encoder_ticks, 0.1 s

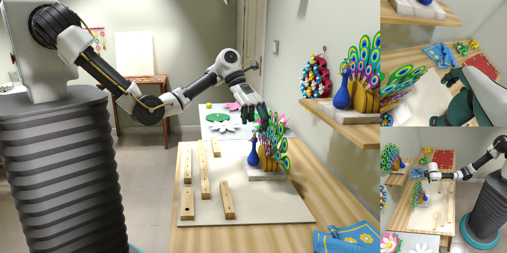R joints 32 18 81 -23 -106 80, 494 -465 1016, 7 -1 -100, -10 -100 0, 70, tips 15 4 124, 24 89 125, 6 89 125, -10 40 66, -21 39 60. Torso joints 445. Base. Camera -149 -1041 1332, 53 77 -35, 82 -57 -4
2409,2251,2965,1789,843,2963,70,15,4,124,24,89,125,6,89,125,-10,40,66,-21,39,60,445,0,0,2048

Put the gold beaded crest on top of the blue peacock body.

2261,2368,3129,1938,862,2997,70,15,4,124,24,89,125,6,90,125,-10,40,66,-21,39,60,445,0,0,2048
